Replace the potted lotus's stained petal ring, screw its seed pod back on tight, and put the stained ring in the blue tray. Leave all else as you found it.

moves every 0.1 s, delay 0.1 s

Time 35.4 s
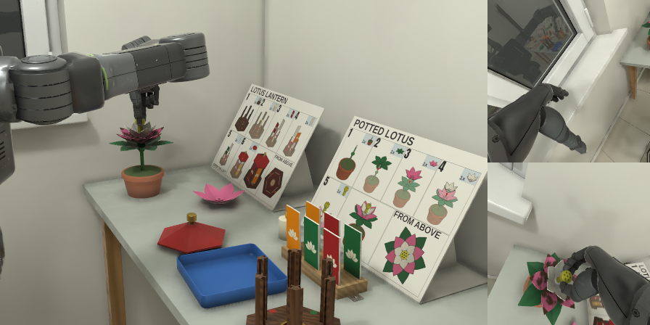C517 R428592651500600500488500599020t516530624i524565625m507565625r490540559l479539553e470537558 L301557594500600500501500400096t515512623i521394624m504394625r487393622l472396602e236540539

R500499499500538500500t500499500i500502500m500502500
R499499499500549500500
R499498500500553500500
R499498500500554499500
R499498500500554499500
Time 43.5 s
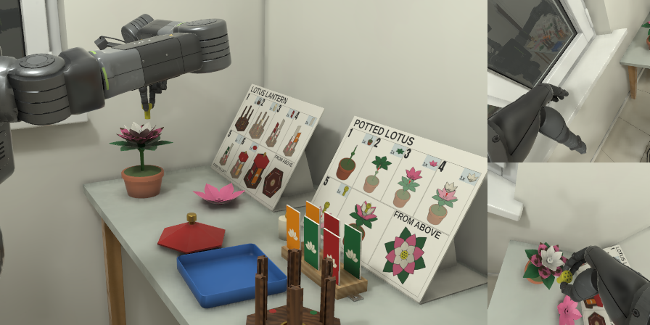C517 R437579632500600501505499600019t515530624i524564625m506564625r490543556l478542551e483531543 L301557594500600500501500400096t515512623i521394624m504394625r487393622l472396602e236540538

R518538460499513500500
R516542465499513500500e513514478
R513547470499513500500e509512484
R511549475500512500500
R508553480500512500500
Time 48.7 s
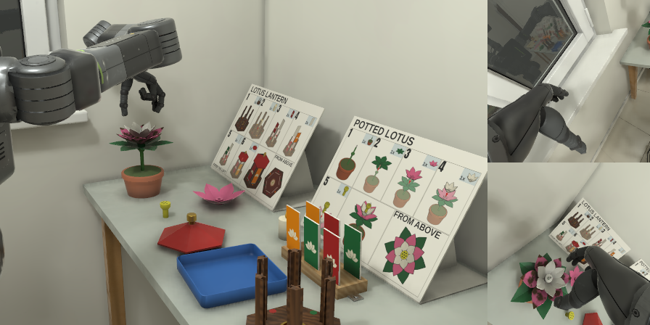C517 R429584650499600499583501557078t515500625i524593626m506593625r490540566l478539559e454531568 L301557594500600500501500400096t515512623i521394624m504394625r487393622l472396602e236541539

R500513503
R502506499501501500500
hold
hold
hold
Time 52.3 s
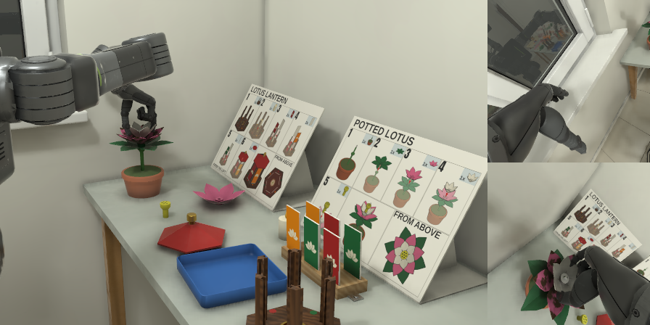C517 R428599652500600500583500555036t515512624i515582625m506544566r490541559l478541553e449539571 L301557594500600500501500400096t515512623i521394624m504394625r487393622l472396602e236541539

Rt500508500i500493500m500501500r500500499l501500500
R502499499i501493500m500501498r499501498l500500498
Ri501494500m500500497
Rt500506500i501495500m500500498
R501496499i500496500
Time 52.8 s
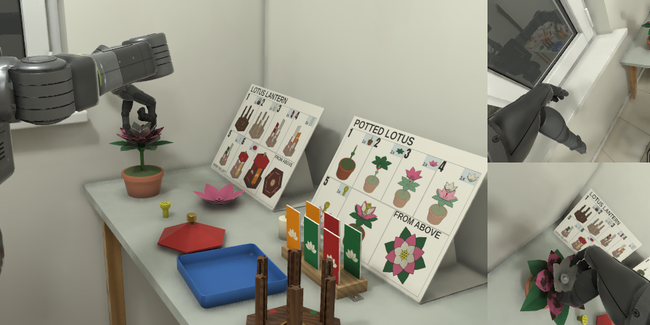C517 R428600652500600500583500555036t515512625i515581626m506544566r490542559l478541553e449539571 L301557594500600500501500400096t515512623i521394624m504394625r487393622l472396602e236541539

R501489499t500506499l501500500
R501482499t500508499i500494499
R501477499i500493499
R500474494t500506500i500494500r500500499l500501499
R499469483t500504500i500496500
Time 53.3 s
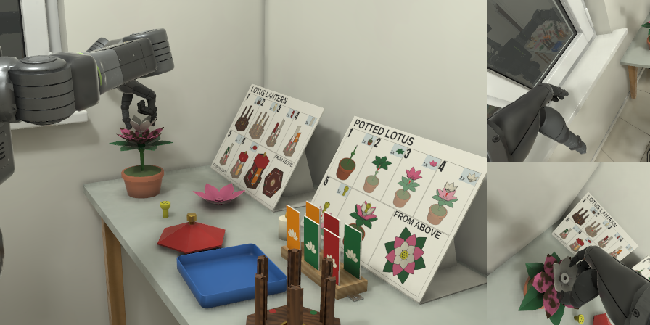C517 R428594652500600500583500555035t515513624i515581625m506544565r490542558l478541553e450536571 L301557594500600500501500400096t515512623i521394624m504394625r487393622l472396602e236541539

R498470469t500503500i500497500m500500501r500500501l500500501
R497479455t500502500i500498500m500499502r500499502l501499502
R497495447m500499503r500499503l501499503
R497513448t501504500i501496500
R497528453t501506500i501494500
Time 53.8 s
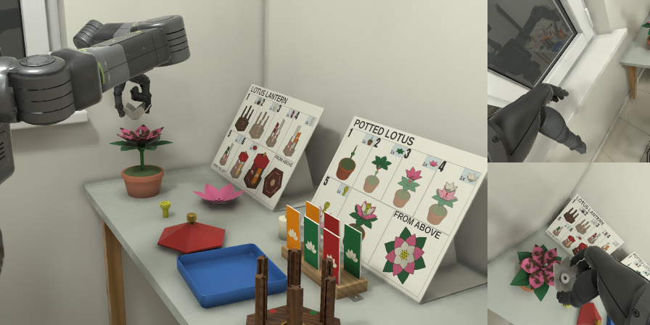C517 R427583635501600501583499555036t514512624i515582625m506544567r490541560l479540554e461530564 L301557594500600500501500400096t515512623i521394624m504394625r487393622l472396602e236541539

R497541462t501507500i501492500m500501499r500500499l500500499
R498548471i500493500m500501498r500501498l500501498
R499552478t500506500i500494500m500500497e504521499
R499554483500501501500t500505500i500496500m500500499e499521502
R499556486t500504500e498524502
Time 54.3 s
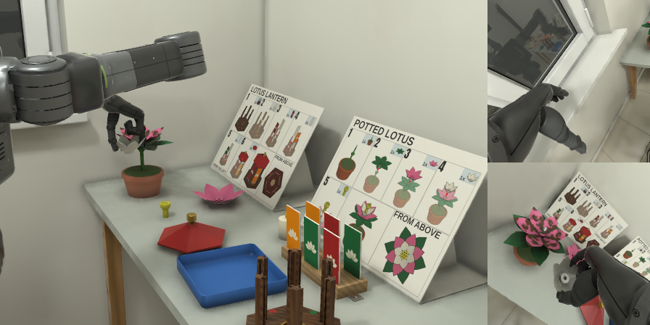C517 R426603618501600500583499555035t515513625i515582626m506544566r490542559l478541553e468538560 L301557594500600500501500400096t515512623i521394624m504394625r487393622l472396602e236541539

R499555490t500503500i501496500m500500501l501499501
R500554494t500505499i501494499r500499501
R500549496t500507499i500493499r500499500
R500539498m500500499r500500499l500501499
R500527498500500500500t500505500i500496500
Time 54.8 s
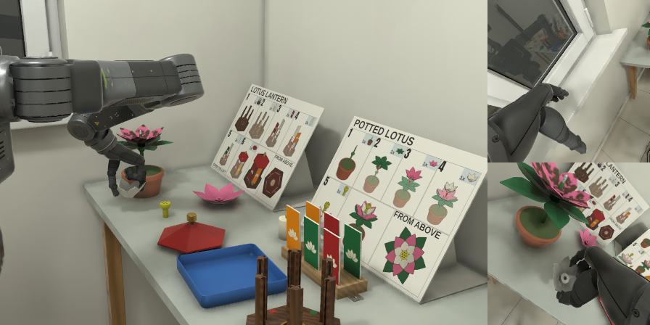C517 R425632614500600500584500554035t515513624i516581625m506544567r490541560l479540554e465551561 L301557594500600500501500400096t515512623i521394624m504394625r487393622l472396602e236540539

R501516499t500503500i500497500
R501508499t500502500i500498500m500500501r500500501l501499501
Ri500498500m500500503r500499502l501499502
Rt500501500i500499500r500499503l501499503
Rm500500503
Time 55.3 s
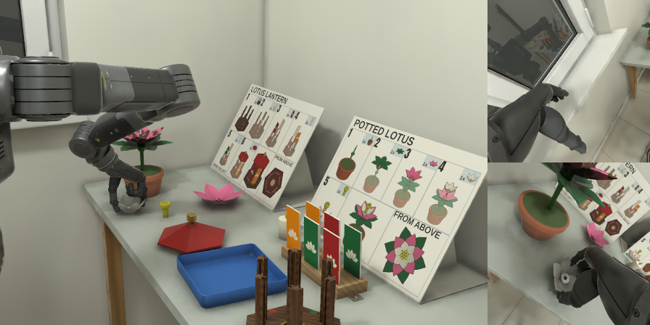C517 R425640613500600500584500554036t515512624i515582625m506544567r490542560l479540554e463556562 L301557594500600500501500400096t515512623i521394624m504394625r487393622l472396602e236540539

Rt500502500i500498500m500500502r500500502
Rt500503500i500497500r500500501
Rt500501500i500499500m500500499r500500499
Rt500499500i500501500r500500499
R500498499
R500497499t500498500i500502500
Rt500497500i500503500
R501497499t500494500i500505500
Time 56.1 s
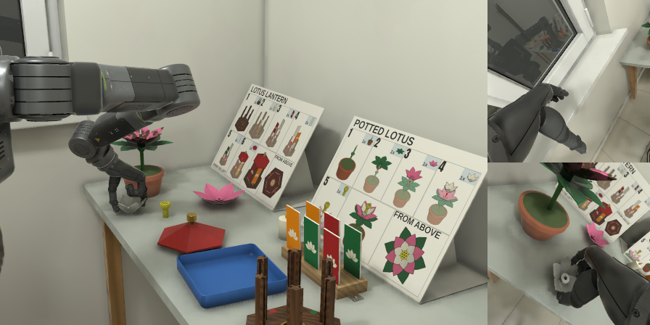C517 R425640613500600500584500554038t514511624i515584625m506544569r490541561l479540556e463556562 L301557594500600500501500400096t515512623i521394624m504394625r487393622l472396602e236540539

Rt500490500i500509500m500500503r500500502l500500501
Rm500500504l500500502
Rt501495500m500500504r500500502l500499502
Rm500500503r500500502l500500502
Rr500500502
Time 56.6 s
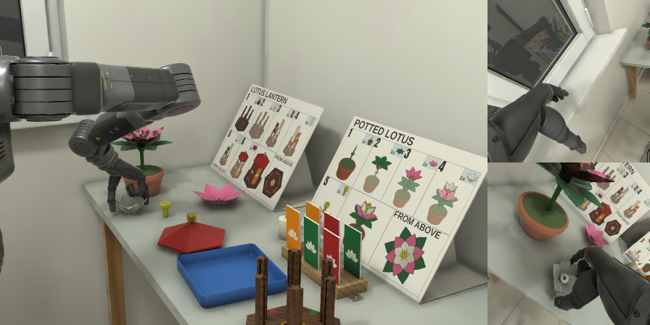C517 R425639613500600500584500554053t514501624i515593625m506544572r490541563l479540558e464555562 L301557594500600500501500400096t515512623i521394624m504394625r487393622l472396602e236540539

R500495499t500496500i500503500l500500501
R500488499t500491500i501509500r500499501
R500477500t500488499i501511499
R501465500500498500500
R501455500500495500500i500503499
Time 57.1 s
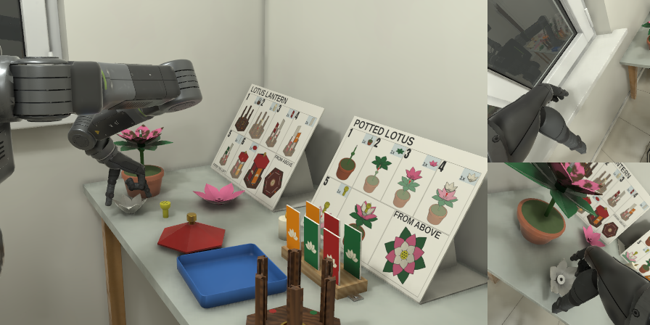C517 R425633614500600500584500555069t515490624i515604624m506544574r490540566l478539559e464553562 L301557594500600500501500400096t515512623i521394624m504394625r487393622l472396602e236540539

R500449501500492500500
R500447502500491500500
R501447505500490500500
R501447508500490500500
R502447512500490500500
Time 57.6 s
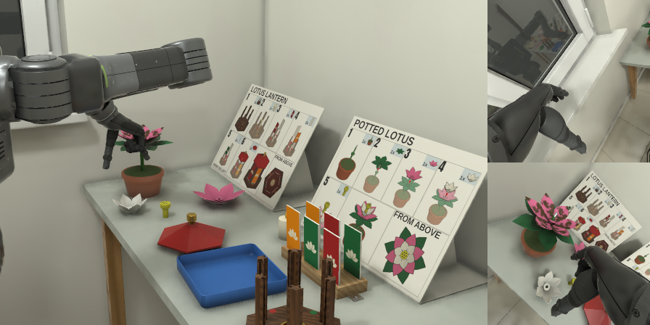C517 R425608615500600500575500566072t515488623i515605624m506544574r490540566l478539559e471541558 L301557594500600500501500400096t515512623i521394624m504394625r487393622l472396602e236540538

R501450516500490500500
R502452523500490500500e499476497
R503458530500490500500e495481501
R503467538500490500500e490487506
R504480544500490500500
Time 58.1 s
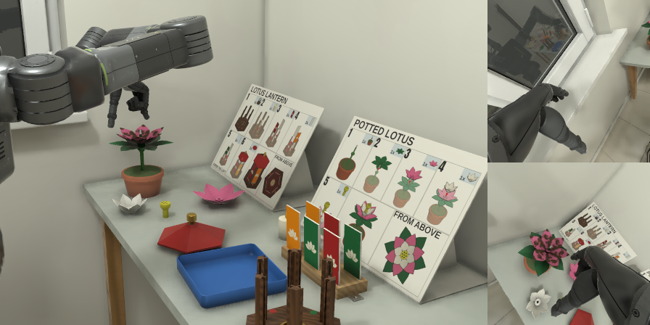C517 R426584627500600500562500579072t515488623i515605624m506544574r490540566l478539559e472529555 L301557594500600500501500400096t515512623i521394624m504394625r487393622l472396602e236540539

R504495549501490500500
R504511546501491500500
R503524539501491500500
R503528527501492500500
R502525513
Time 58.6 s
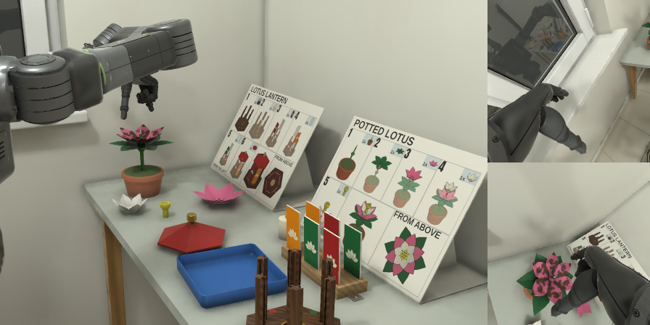C517 R428587650500600499548501588072t515488623i515605624m506544574r490540566l478539559e463531562 L301557594500600500501500400096t515512623i521394624m504394625r487393622l472396602e236540539

R501518503
R501510499
R501503498501500500500
hold
R500499499
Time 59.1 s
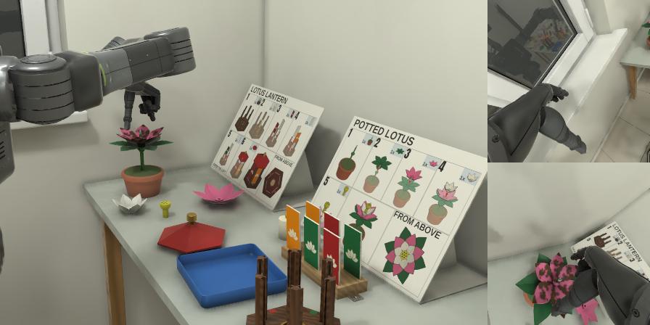C517 R428594652500600500546500589072t515488623i515605624m506544574r490540566l478539559e462536564 L301557594500600500501500400096t515512623i521394624m504394625r487393622l472396602e236540538

hold
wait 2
R499506500500499500500
R498514500
R499521500
R500521499t500508502i500498501
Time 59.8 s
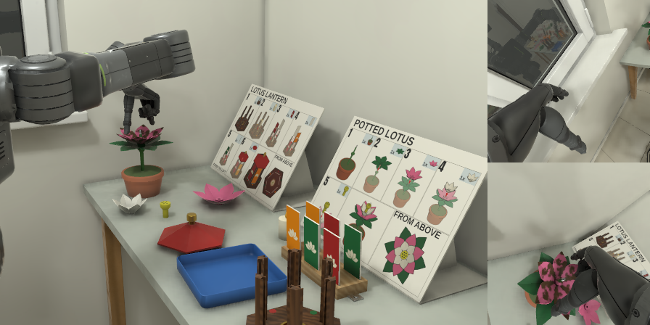C517 R428598652500600500545500589072t515488623i515605624m506544574r490540566l478539559e461537564 L301557594500600500501500400096t515512623i521394624m504394625r487393622l472396602e236540539

R500516499t500510502i500492502
R500510499t500509501i500489501
R500504499t500505500i500493501
Rt500504500i500495500
Ri500496501
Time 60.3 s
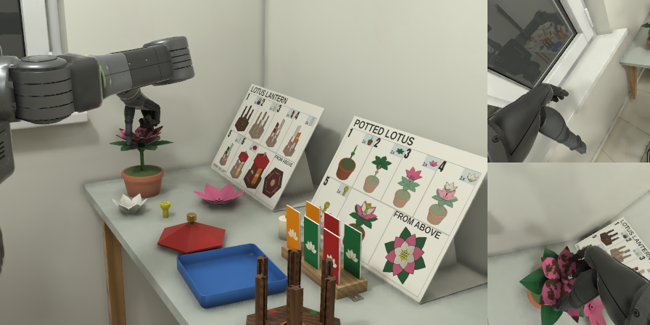C517 R428604652500600500545500589059t515496624i515596625m506544574r490540566l478539559e461540565 L301557594500600500501500400096t515512623i521394624m504394625r487393622l472396602e236540539

Rt501510501i501490501m500500498r500500499l501500499
Rt501516502i501485501m500500497r500500497l501500497
Rt502517502i501485501m500500497
R500499499t502516501m500500497r500500497
Rt502513501i501490501m500500497r500500497l501500498
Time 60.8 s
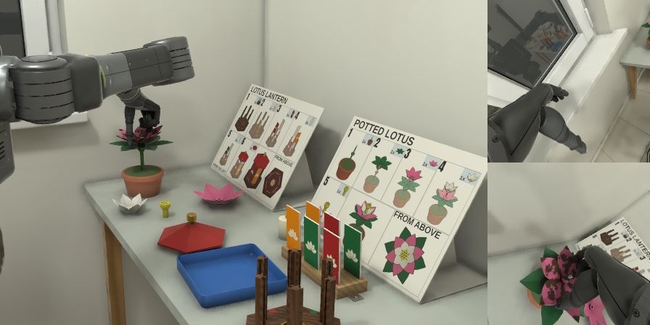C517 R428604652500600500545500589052t514499625i515590626m506544571r490540563l479539557e461540565 L301557594500600500501500400096t515512623i521394624m504394625r487393622l472396602e236540539

Rm500500497l501500498
Ri500489500m500500497r500500497l500500498
Rt501514501i500488500m500500497r500500497l500500498
R500495499
R500488499t501513501i501490501m500500497r500501498l500501498
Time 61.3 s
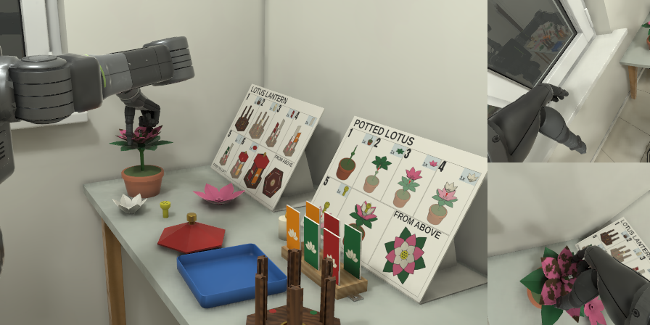C517 R428604652500600500545500589052t514500625i515590626m506544566r490540559l479539554e461540565 L301557594500600500501500400096t515512623i521394624m504394625r487393622l472396602e236540539

R500481500t501510501i501493501
R500478499t501507501i501495501m500501498
R501476498r499502499l500501499
R502475497t501511501i500490501
R508479486t501515500i500487500l500501499
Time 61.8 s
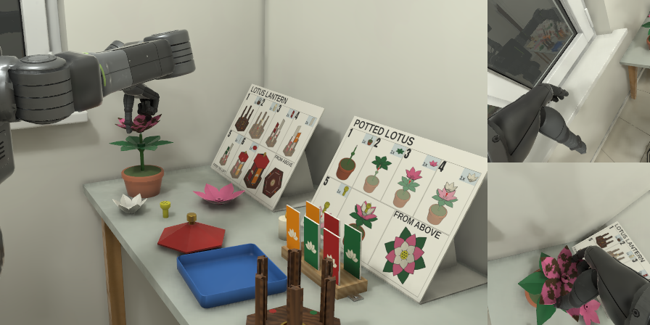C517 R428595652500600500545500589054t515499625i515592626m506545563r490541557l478541552e462537564 L301557594500600500501500400096t515512623i521394624m504394625r487393622l472396602e236540539

R517488469i500486500r500501499
R524498455t501515500
R526504450t501511501i501490501
R527507448t500508501i500494501m500500499
R525509450t500506501i500496501m500500501
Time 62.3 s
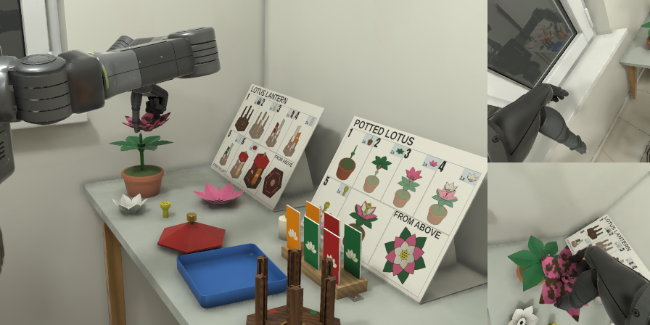C517 R437592634500600501545499589052t515500624i515591626m506545563r490543556l478542551e475534552 L301557594500600500501500400096t515512623i521394624m504394625r487393622l472396602e236540538

R525510450t500504500i500497500r500500501l500500501e531504457
R525511450m500499503r500499503l501499502
R525511449t500508501i500493501
R525511450t500506501i500494501r500500501
R525511451t500504501i500496501
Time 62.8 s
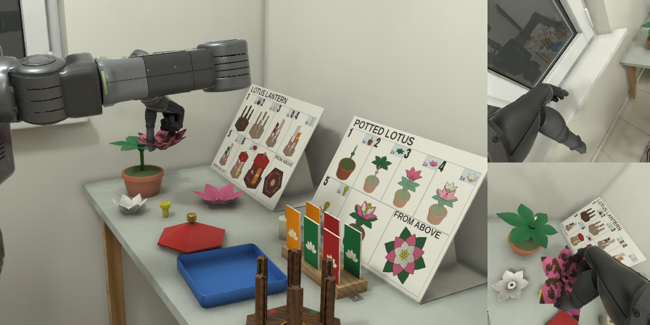C517 R450597608500600501545499589053t515500624i515592626m506544566r490542559l479541553e491538530 L301557594500600500501500400096t515512623i521394624m504394625r487393622l472396602e236541539

R525512450m500500501r500500501l500500501
R525513451t501508501i501492501r500500501
R524513452t501513501i501488501m500501499r500500499l500501500
R524513452t501515500i501486500m500501498r500501498l500501498
R524513451i501486500m500500497r500501497
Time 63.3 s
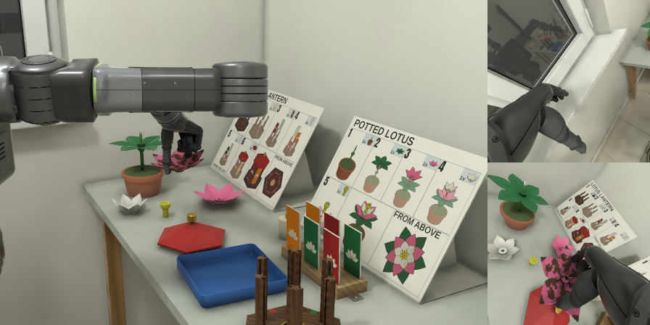C517 R463604583500600501545500589053t515500625i515591626m506544566r490542559l478541553e499544501 L302557594500600500501500400096t515512623i521394624m504394625r487393622l472396602e236540539

R524513451i500487500m500500498e492510433 Le500500499
R524514451499501500500t500510501i500492501l500500499e486509432
R524515452t500507501i500495501e480507434
R524515453t500505501i500497501
R524515453t500503500i500497500m500500502r500499502l501499502
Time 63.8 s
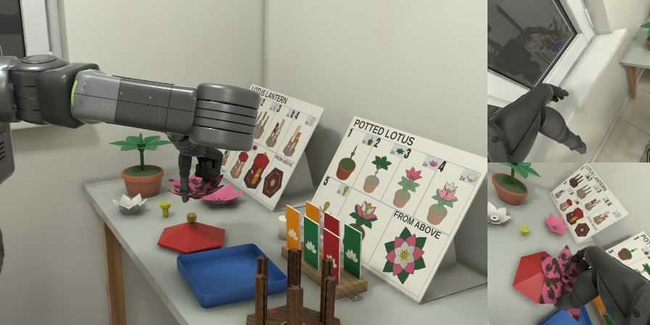C517 R476611558500600500545500589053t515500624i515592626m506545563r490543556l478542551e493548467 L302557594500600500501500400096t515512623i521394624m504394625r487393622l472396602e236540539

R524516453i500497500m500499503r500499503
R524517453t500508501i500492501e468487453
R524518454t501507501i500494501m500500501r499500500e469486460
R523519457t501505501i500496501e473486469
R522521459t501504500i500496500m500500501r500500501l500500501e479485479
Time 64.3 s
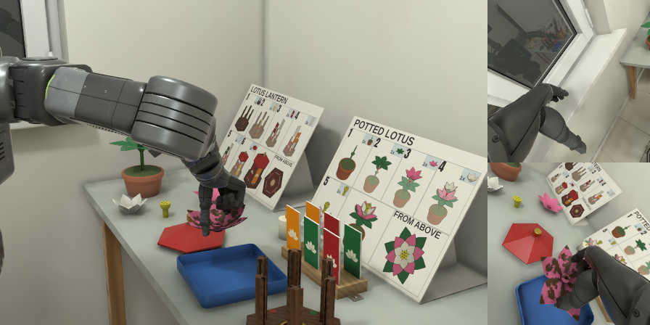C517 R488620533500600500545500589053t515500624i515592626m506544566r490542559l479540553e478542441 L302557593500600500501500400096t515512623i521394624m504394625r487393622l472396602e236540539

R516521469t500507501i500493500r500500501e487491488
R508520484t500510501i500490500m500500499r500501499l500501499
R502515496t500508501i500493501m500501498r500501498
R500507501t500506501i500496501
Rt500504500i500497500m500500501l501500500
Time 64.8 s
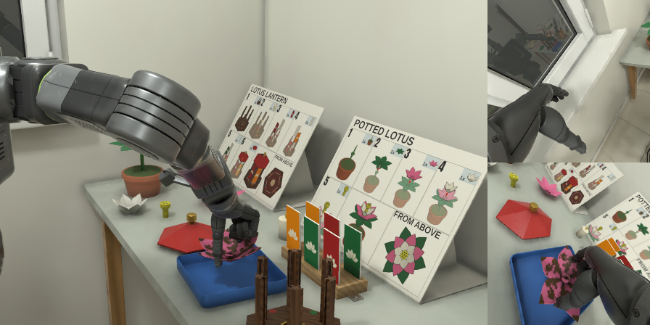C517 R494630523500600500545500589053t515500625i515591626m506545565r490543558l478541553e472541435 L302557594500600500501500400096t515512623i521394624m504394625r487393622l472396602e236540539

Rt500503500i500497500r500499502l501499502
Rt500508501i500493501
Rt500506501i500494501r500500501l500500501
R500499501t500504501i500496501
R500499502t500505500
Rt501509501i501492501r500500499
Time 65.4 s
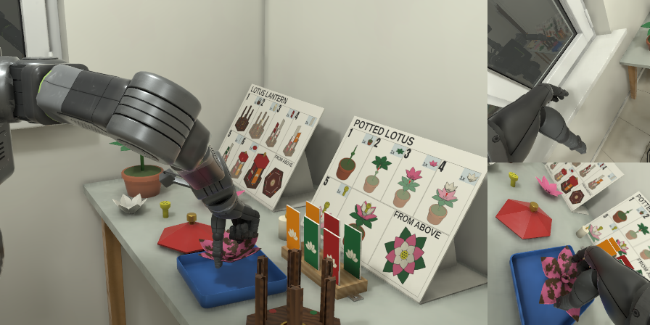C517 R494630523500600500545500589054t515499625i515592626m506544567r490542559l478541554e472541435 L302557594500600500501500400096t515512623i521394624m504394625r487393622l472396602e236540539

R499499502t501513501i501488501m500500498r500500498l500500499
Ri501487501l500500498
Ri500488500m500500497r500501498l500501498
Rm500501498r500501498
R500501501t500511500i500490500
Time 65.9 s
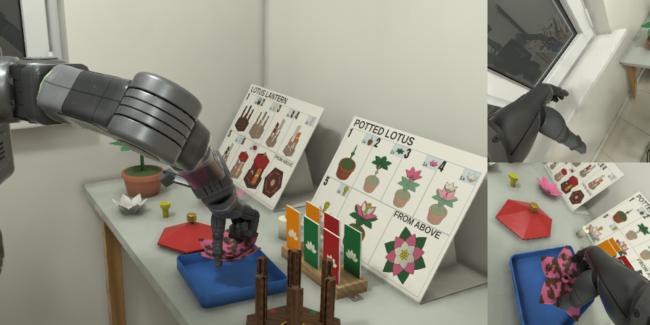C517 R493630523500600500545500589052t515500625i515590626m506544564r490543557l478542552e472541435 L302557594500600500501500400096t515512623i521394624m504394625r487393622l472396602e236540539

R500507501t500508501i500493501l500500499
R499515501t500506501i501496501
R499520501t500504501i500497501m500499501r500499501l501499501
R500521501m500499503r500499502l501499502
R500516501t500509500i500492500
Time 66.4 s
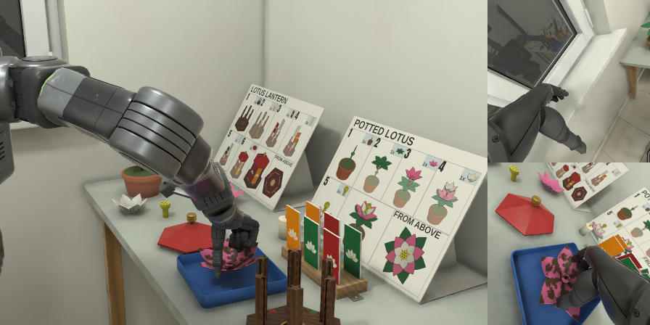C517 R493636523500600500545500589054t515500625i515592626m506545564r490542557l478541552e473546436 L302557594500600500501500400096t515512623i521394624m504394625r487393622l472396602e236540539

R500510501t501514500i501487500m500500501
R499504501t501515500i501486500m500500499r499501499l500501499
Rt501511501i501489501m500501498
Rt500508501i500494501m500501498r500501498
Rt500505501i500496501m500500499r500500499
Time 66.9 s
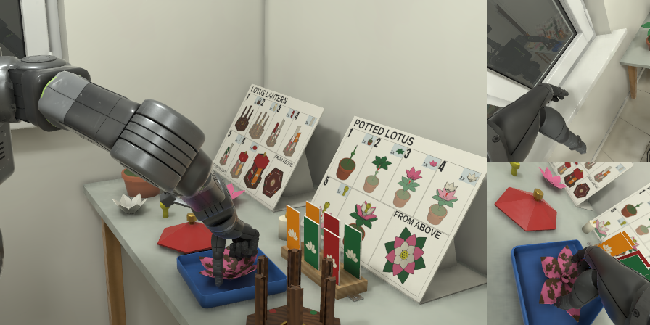C517 R493640523500600500545500589052t515501624i515591625m506545564r490543557l478542552e473550436 L302557594500600500501500400096t515512623i521394624m504394625r487393622l472396602e236540539

Rt500504500i500497500m500499501r500499501l501499501
Rt500502500i500498500m500500501r500500501
R500499500t500501500i500499500m500501500l500501500
Rt500499500i500500501r500501499l500501499
Rt500499500i500501500
Rt500498500i500501500
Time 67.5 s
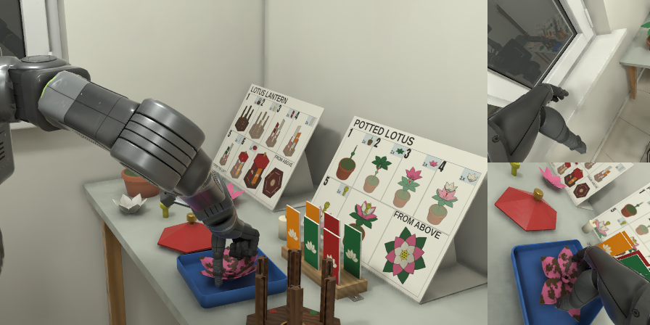C517 R493640523500600500545500589055t514499624i515593625m506545564r490543557l478542552e473550436 L302557594500600500501500400096t515512623i521394624m504394625r487393622l472396602e236540539

Rt500497500i500502500
Rt501491499i501509499m500499504r500498503l500498502
Rt501488498i501514497m500499505r500499504l500499503
Rt501491498i501512496m500500506r500498506l501498506
Rt500497500i500504499m500500505r500500504
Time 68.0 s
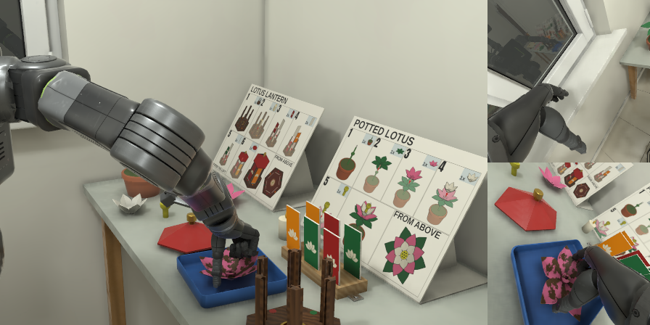C517 R493640523500600500545500589069t515490623i516602624m506545567r490542559l478540553e473550436 L302557594500600500501500400096t515512623i521394624m504394625r487393622l472396602e236540539

Rm500499505r500500503l500500503
Ri499498501r500500502l500500502
R499495501
R499486501t500501501m500500501r500499501
R499475505500501500500r500499501
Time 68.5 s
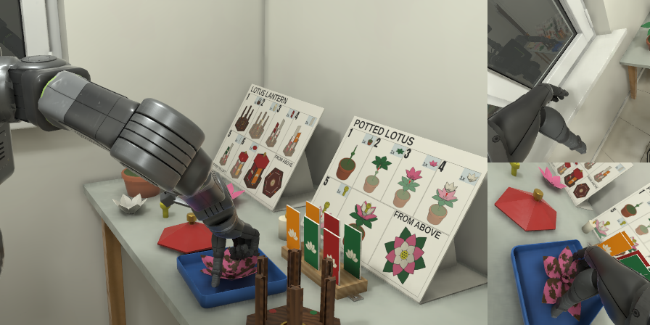C517 R493640523500600500545500589073t515487622i515606623m506544574r490541564l478540559e473550436 L302557594500600500501500400096t515512623i521394624m504394625r487393622l472396602e236540539

R499464513500503500500r500499501l500500501e501484500
R497463526500505500500
R495472540500506500500r500500501
R494481552500507500500
R495488558500507500500e533525545
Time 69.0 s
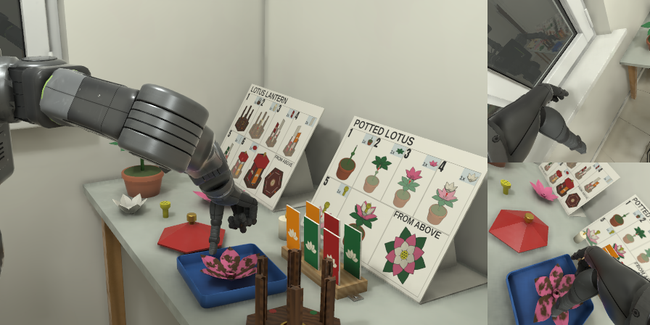C517 R492625532500600500551500586072t515488623i515606623m506544574r490540566l478539560e476546439 L301557593500600500501500400096t515512623i521394624m504394625r487393622l472396602e236540539

R495491558500507500500e533520553
R495493558500508499500e533510560
R494495557500508499500e530499565
R493496558500508500500e526488573
R494497558500507500500e520479575
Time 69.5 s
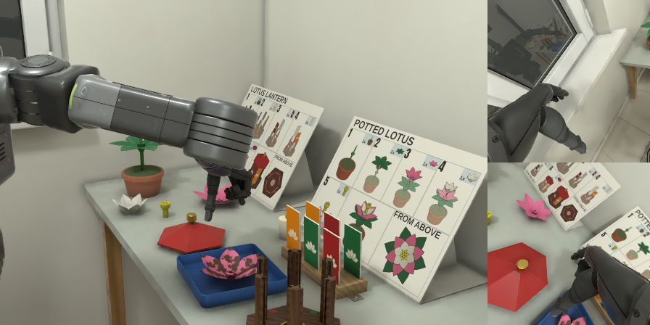C517 R490621561500600500562500578072t515488623i515606623m506544574r490540566l478539560e493553467 L302557594500600500501500400096t515512623i521394624m504394625r487393622l472396602e236540539

R494499557500507499500
R493500557500507499500
R493500558501508500500
R493501557501508500500
R493502556500507500500
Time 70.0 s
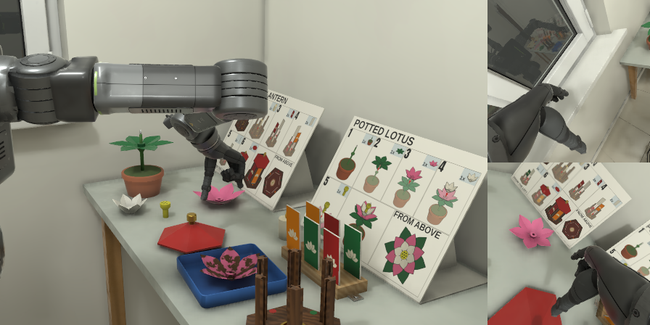C517 R487621591500600500572500569072t515488623i515606623m506544574r490540566l478539560e498543506 L302557594500600500501500400096t515512623i521394624m504394625r487393622l472396602e236540538

R493503557500507499500
R494505556500507499500
R494507554501508500500
R494510551501507500500
R495514540501506500500
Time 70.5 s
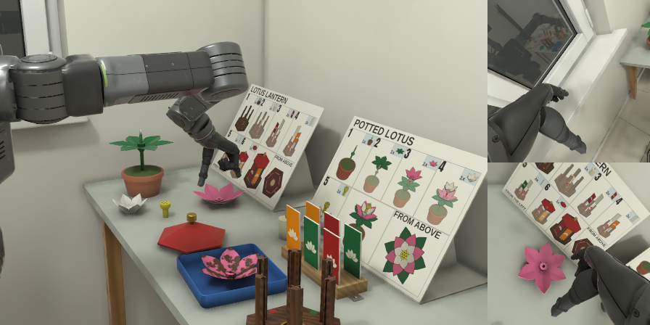C517 R484624620500600500581501559072t515488623i515606623m506544574r490540566l478539560e488542537 L302557594500600500501500400096t515512623i521394624m504394625r487393622l472396602e236540538

R497517522
R500514507
R501507499500500499500
hold
hold
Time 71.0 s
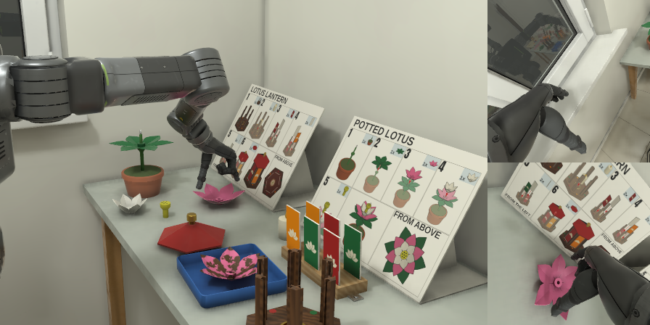C517 R483631632500600500584500555072t515488623i515606623m506544574r490540566l478539560e479546549 L302557594500600500501500400096t515512623i521394624m504394625r487393622l472396602e236540538

hold
R500499500
hold
hold
hold
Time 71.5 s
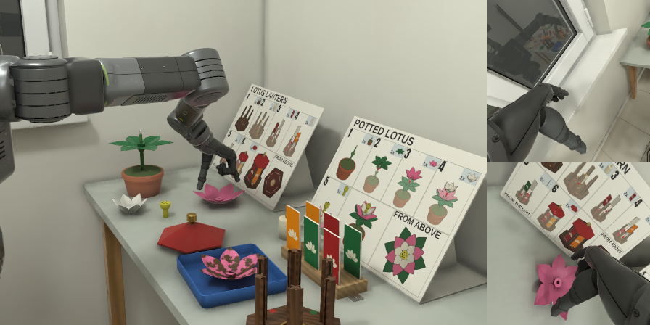C517 R483631632500600500584500555072t515488623i515606623m506544574r490540566l478539560e479546549 L302557594500600500501500400096t515512623i521394624m504394625r487393622l472396602e236540538

hold
hold
R499498497
hold
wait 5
R501506498
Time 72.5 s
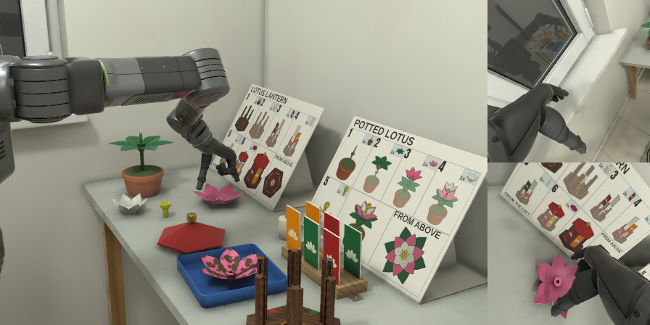C517 R483631631500600500584500555072t515488623i515606623m506544574r490540566l478539560e479546549 L302557594500600500501500400096t515512623i521394624m504394625r487393622l472396602e236540538

R501514498
R500519498
R499520499t500505501i500491502
R500515499t500510501i500489502
R500510499t500508501i500490501
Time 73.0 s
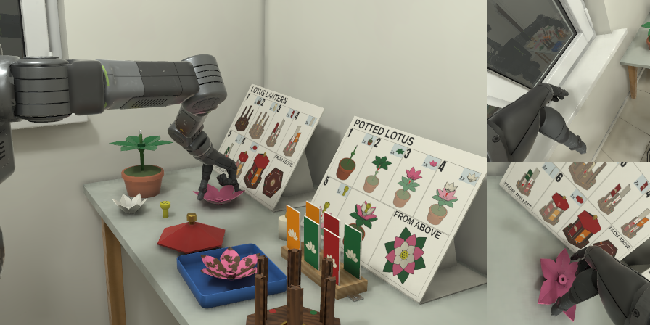C517 R483639631500600499584500555068t515490623i515601625m506544574r490540566l478539560e478550550 L302557594500600500501500400096t515512623i521394624m504394625r487393622l472396602e236540538

Ri500495500
Ri500499500
hold
Rt500502499
Rt500501500i500497500
